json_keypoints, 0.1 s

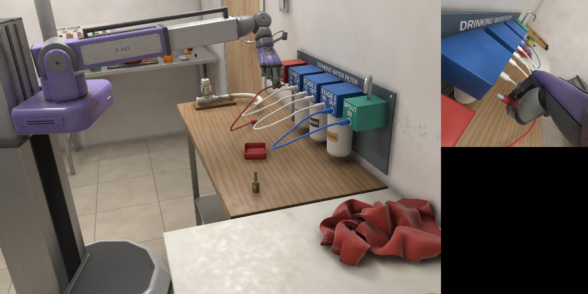R 754 165 992, 2 1 -100, 24 -97 0, 9, tips 16 36 121, 24 61 122, 7 59 123, -8 28 65, -17 31 56. Base. Camera 682 -1296 1415, -9 91 -41, 100 7 -6
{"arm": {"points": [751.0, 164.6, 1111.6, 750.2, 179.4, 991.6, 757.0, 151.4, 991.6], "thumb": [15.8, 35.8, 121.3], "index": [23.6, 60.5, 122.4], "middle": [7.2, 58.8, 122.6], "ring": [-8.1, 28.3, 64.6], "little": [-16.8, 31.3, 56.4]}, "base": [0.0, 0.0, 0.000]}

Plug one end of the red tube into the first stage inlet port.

{"arm": {"points": [761.3, 166.6, 1112.2, 762.4, 177.0, 992.3, 767.3, 157.6, 992.3], "thumb": [17.4, 54.8, 113.6], "index": [22.4, 51.3, 120.1], "middle": [5.4, 48.3, 118.2], "ring": [-8.3, 28.5, 63.9], "little": [-16.5, 31.2, 57.1]}}
